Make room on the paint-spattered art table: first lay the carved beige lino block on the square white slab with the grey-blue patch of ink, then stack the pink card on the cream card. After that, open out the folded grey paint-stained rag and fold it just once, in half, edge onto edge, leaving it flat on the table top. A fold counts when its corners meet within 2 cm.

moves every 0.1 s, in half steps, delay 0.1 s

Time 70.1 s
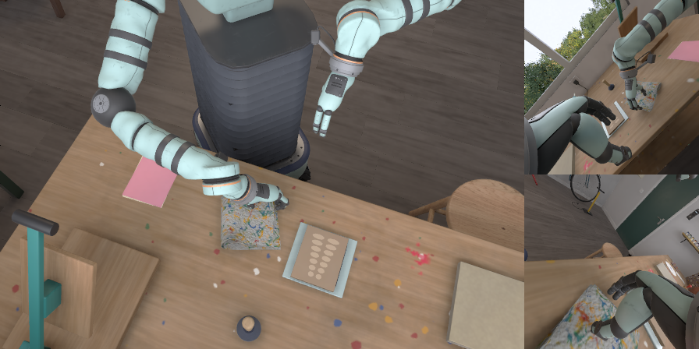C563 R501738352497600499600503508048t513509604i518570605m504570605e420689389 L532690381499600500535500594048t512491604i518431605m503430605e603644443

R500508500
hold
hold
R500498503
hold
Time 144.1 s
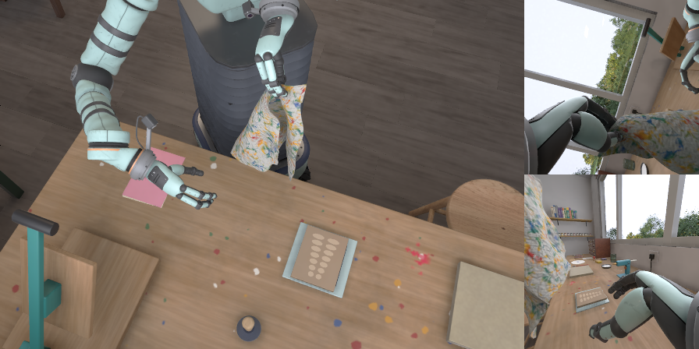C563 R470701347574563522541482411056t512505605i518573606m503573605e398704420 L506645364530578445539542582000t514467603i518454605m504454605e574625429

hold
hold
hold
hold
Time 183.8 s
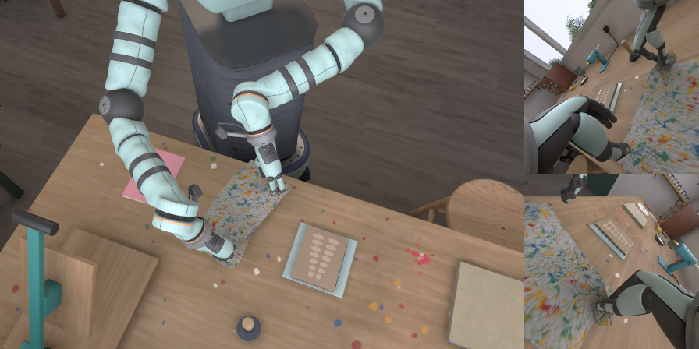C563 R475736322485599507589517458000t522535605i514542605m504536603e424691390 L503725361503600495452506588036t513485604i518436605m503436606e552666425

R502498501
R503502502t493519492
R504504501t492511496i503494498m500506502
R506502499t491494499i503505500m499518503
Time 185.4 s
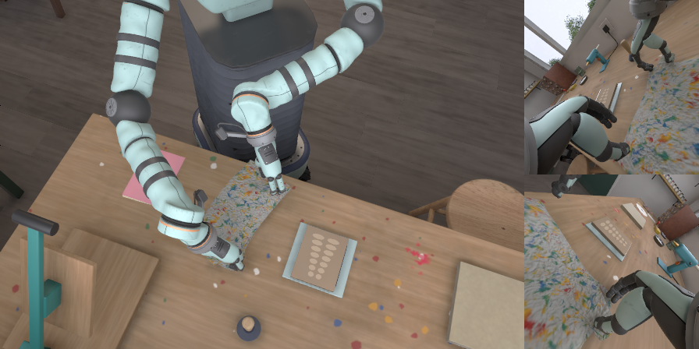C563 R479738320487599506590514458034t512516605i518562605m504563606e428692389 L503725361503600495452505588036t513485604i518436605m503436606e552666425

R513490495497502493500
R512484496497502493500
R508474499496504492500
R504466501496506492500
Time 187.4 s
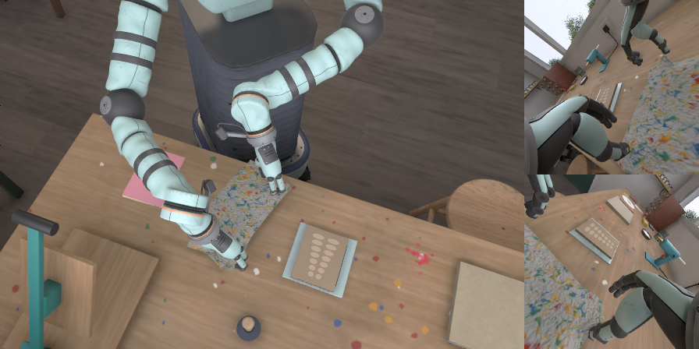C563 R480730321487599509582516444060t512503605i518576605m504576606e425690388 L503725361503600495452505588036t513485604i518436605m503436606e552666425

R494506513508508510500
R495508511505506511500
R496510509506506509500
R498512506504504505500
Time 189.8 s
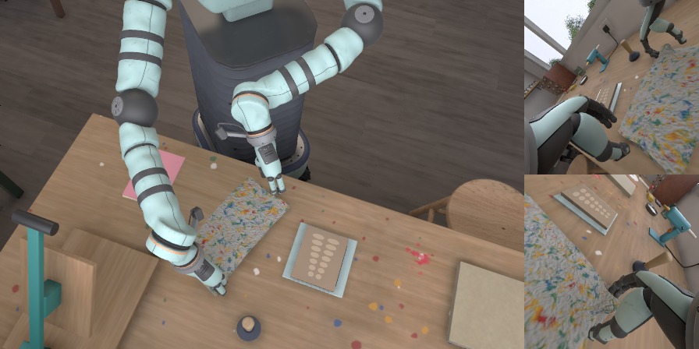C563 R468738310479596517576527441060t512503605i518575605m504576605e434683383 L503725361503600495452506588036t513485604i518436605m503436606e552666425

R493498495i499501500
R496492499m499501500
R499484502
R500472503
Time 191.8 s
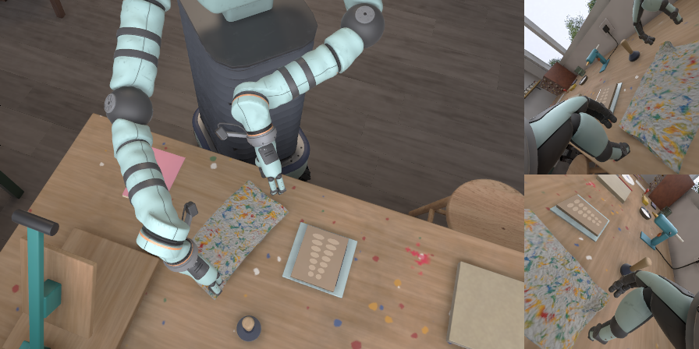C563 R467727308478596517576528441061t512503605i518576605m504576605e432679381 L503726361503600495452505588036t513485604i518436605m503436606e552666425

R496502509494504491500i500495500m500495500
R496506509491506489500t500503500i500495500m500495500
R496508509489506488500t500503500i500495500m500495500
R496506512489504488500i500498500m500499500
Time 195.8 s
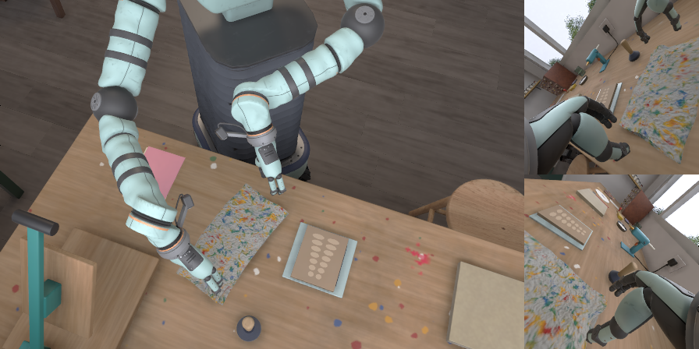C563 R469727308499600501573501431067t513499604i518578606m503579605e421688389 L503726361503600495452505588036t513485604i518436605m503436606e552666425

R500500503500498500500t500503500i500499500m500497500
R499504502498496499500t500509500i500493500m500491500
R500506500498494499500t500512500i500489500m500488500
R500510500500494497500t500501500i500501500m501500500
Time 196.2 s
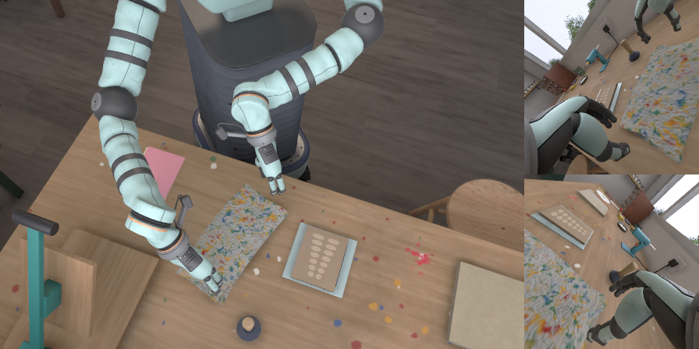C563 R468727308500600500574500433062t513502604i518577606m503576605e421688389 L503726361503600495452505588036t513485604i518436605m503436606e552666425

R500510500500494497500t500506500i500498500m500499500
R497510500498492499500t500501500m500497500
R497510500497492498500t500504500i500498499m500495500
R499512502497492498500i500497500m500496500
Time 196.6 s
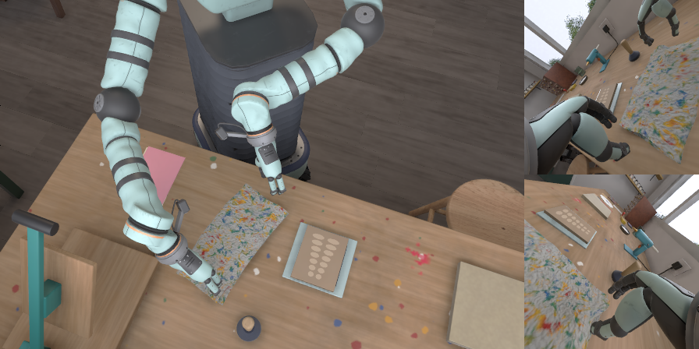C563 R468730307501600500577499437050t513509605i518572606m503571605e422689389 L503726361503600495452505588036t513485604i518436605m503436606e552666425

R500512500498494499500t500501500i500500499m500499500
R500514500500496500500t500507500i500496500m500498500
R500516503t500501500i500498500m500499500
R500516503t500503500i500497500m500498500
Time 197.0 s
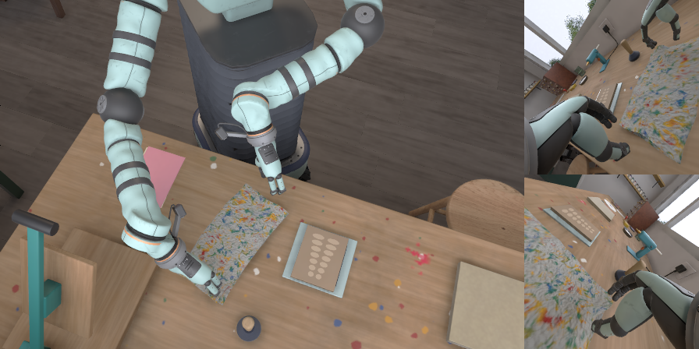C563 R468734306503600499580497440045t513512605i518570605m503568605e424690388 L503725361503600495452506588036t513485604i518436605m503436606e552666425

R502516501t499498500i500499500m500501500
R503516502m500501500
R502512504t500498500m500501500
R500508503t500497500i500502500m500502500
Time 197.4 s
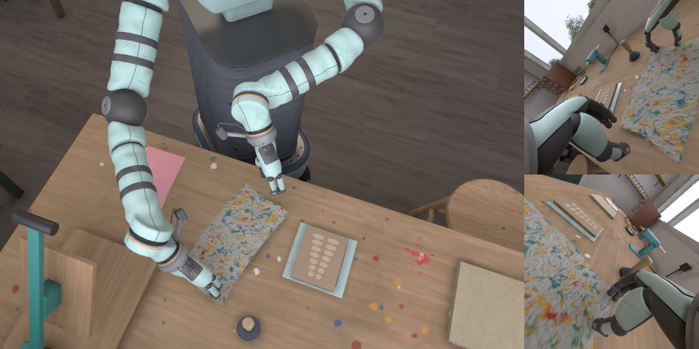C563 R468739306503600499580497441042t513512605i518567605m503567605e426691389 L503726361503600495452505588036t513485604i518436605m503436606e552666425

R500502503499498502500t500491500i500508500m500508500
R502502504t500489500i500508500m500508500
R503502502500498500500t500488499
R503502500500496500500t500489499
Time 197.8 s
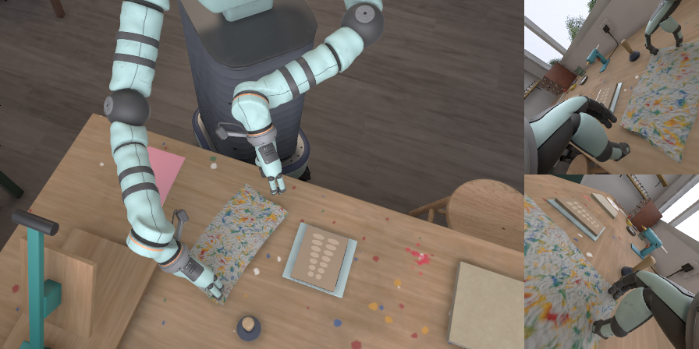C563 R469740306502600498581498441052t512508605i518573605m503573605e427690388 L503725361503600495452506588036t513485604i518436605m503436606e552666425

R504500501498496499500t501491499
R503500502498496499500
R503500502t500496500
R503500502500496500500
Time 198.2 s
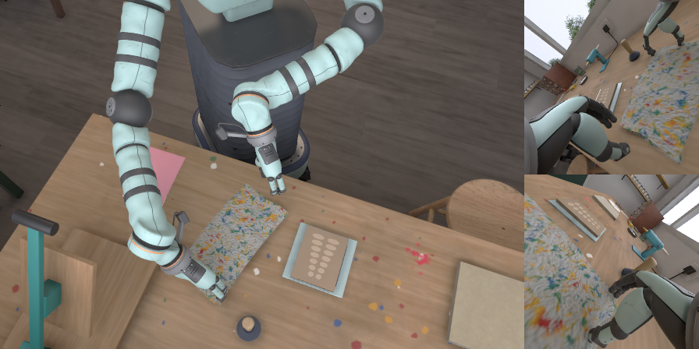C563 R469740305502600498583497444064t513499604i518575605m503575605e429689387 L503726361503600495452505588036t513485604i518436605m503436606e552666425

R503500502t500499500
R502498504t500501500
R502490504
R500482503t500503500
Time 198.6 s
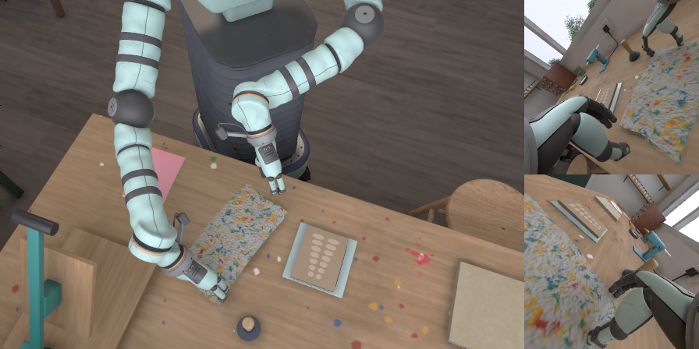C563 R470740305502600499583498445065t513498604i518575605m503575605e429689387 L503726361503600495452505588036t513485604i518436605m503436606e552666425

R500468503t500504500
R501456506
R501452506
R500454503
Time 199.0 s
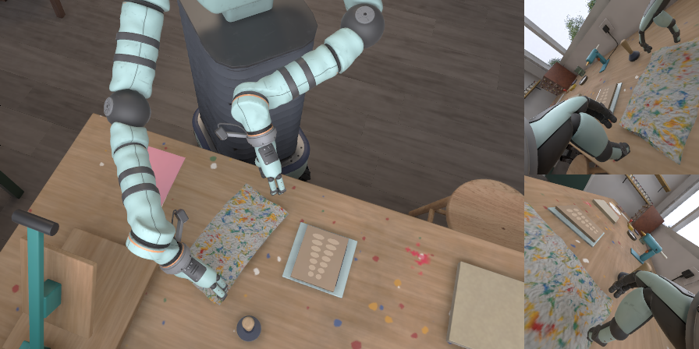C563 R470734305502600498583498445061t513502604i518575605m503575605e427688387 L503726361503600495452505588036t513485604i518436605m503436606e552666425

R500464503
R500474503
R500484503
hold
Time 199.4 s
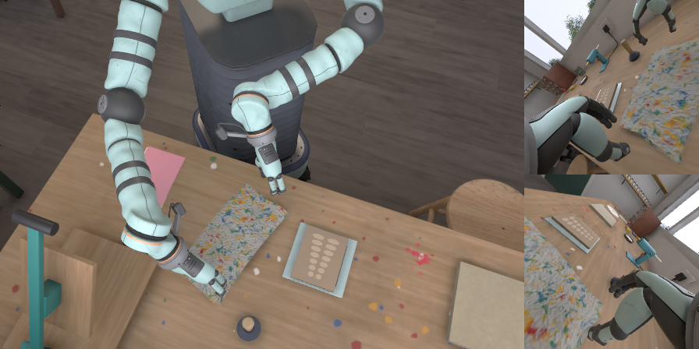C563 R470727305502600498583497445061t513502604i518575605m503575605e425686386 L503726361503600495452505588036t513485604i518436605m503436606e552666425

hold
hold
R496490512t500496500i500505500m500505500 L506490509500502500500t500505500i500495500m500495500
R493482524498504499500 L512484521500504500500t500511500i500489500m500489500
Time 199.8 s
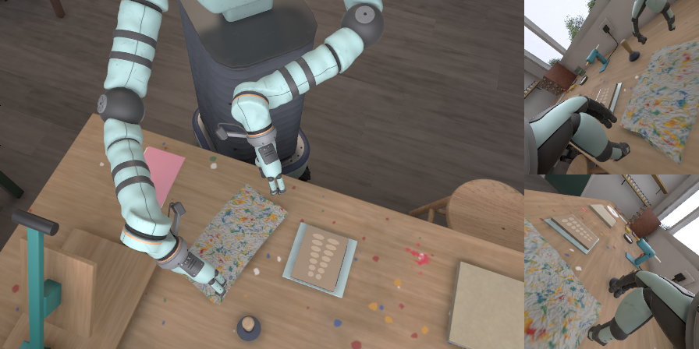C563 R470726305502600499583497445061t513502604i518575605m503576605e425686386 L503725361503600496452505588037t513485604i518436605m503436606e552666425

R486468541498508499500 L522472535497508500500t500516500i500484500m500484500
R480458557500512497500 L530464548497512500500
R476452566500512497500 L536458557500516500500e571472506
R475450571500514497500 L538454561500516500500
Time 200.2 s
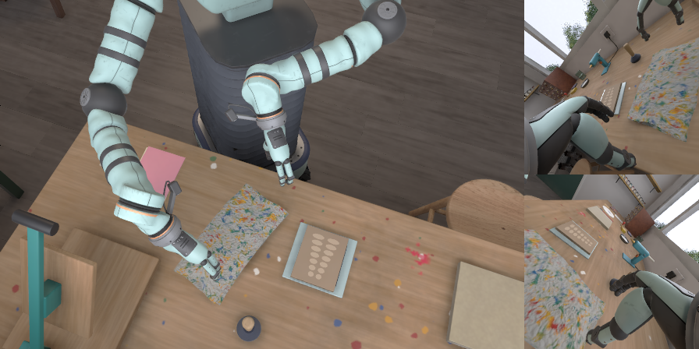C563 R466720315503600497579496439069t513498604i518580605m503580605e414689392 L509719369502600494459507591067t513500604i518420605m503421606e563663425

R475448571500514497500e437498541 L538454561500516497500
R473448571500514497500e441494539 L538456561500516497500
R473448571500514497500 L538454561500516500500
R475450571498514499500 L539454559500516500500
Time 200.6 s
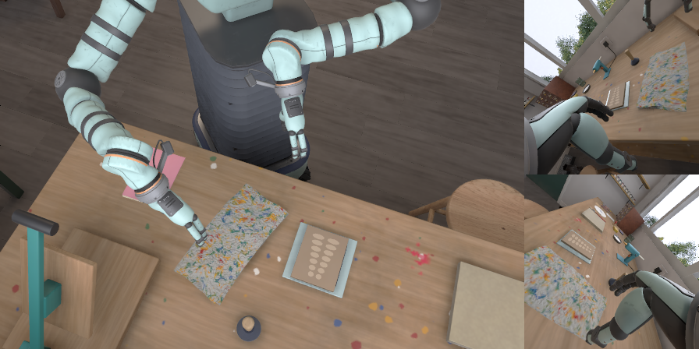C563 R460709330505600495572493431069t513498604i518580605m503580605e399688401 L517710382502600492471509595070t513502604i518420605m503419606e578656428

R478452567498514499500 L536456557501514498500
R478456560501512498500 L532462552501512498500
R484466545501508498500 L524470539500510500500
R491478528501504498500 L514480525500506500500
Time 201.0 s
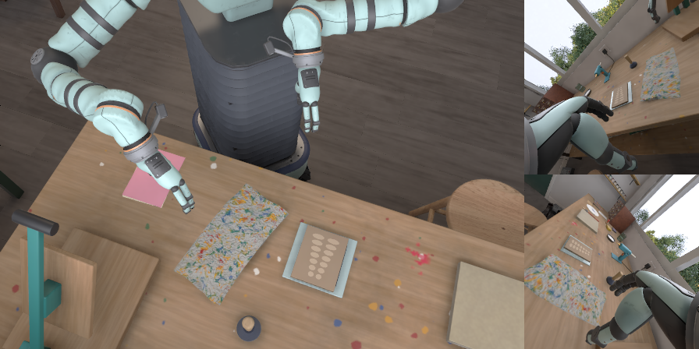C563 R455699343505600493565491424069t513498604i518580605m503580605e387682410 L524701393502600491481509598070t513502604i518420605m503419606e591650434

R495488514 L508490513
hold
hold
hold
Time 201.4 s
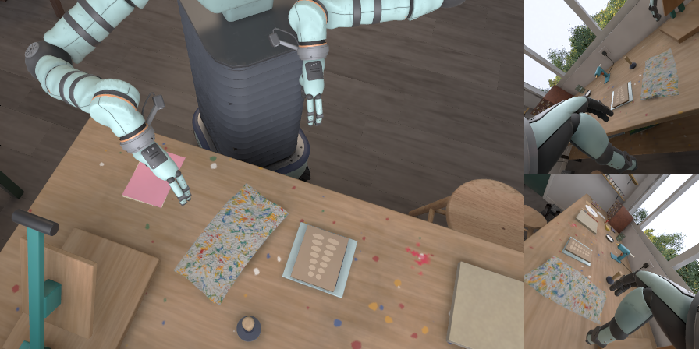C563 R454698346506600494564491424069t513498604i518580605m503580605e384680412 L525700395502600491483509598070t513502604i518420605m503419606e594648436

hold
R500496503
R499496502
Re506508499
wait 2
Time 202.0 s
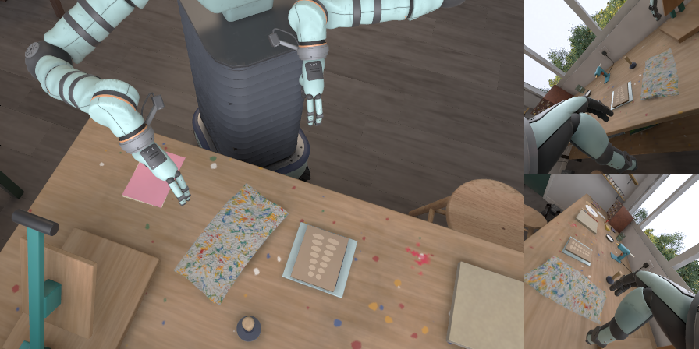C563 R454698346506600494564491424069t513498604i518580605m503580605e385681412 L525700395502600491483509598070t513502604i518420605m503419606e594648436

hold
hold
hold
hold
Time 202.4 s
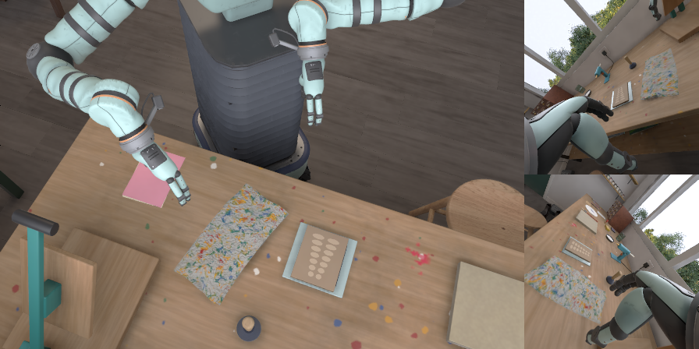C563 R454698346506600494564491424069t513498604i518580605m503580605e385681412 L525700395502600491483509598070t513502604i518420605m503419606e594648436

hold
hold
hold
hold
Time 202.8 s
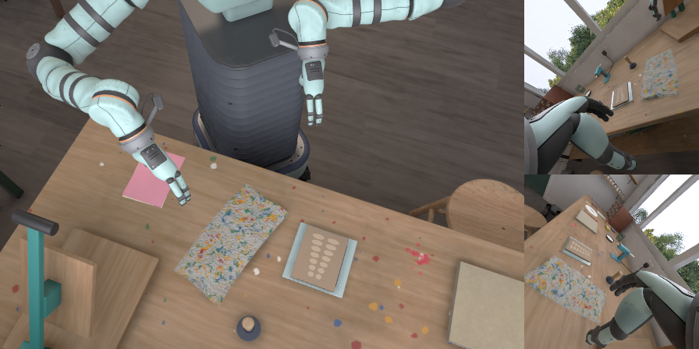C563 R454698346506600494564491424069t513498604i518580605m503580605e385681412 L525700395502600491483509598070t513502604i518420605m503419606e594648436

done
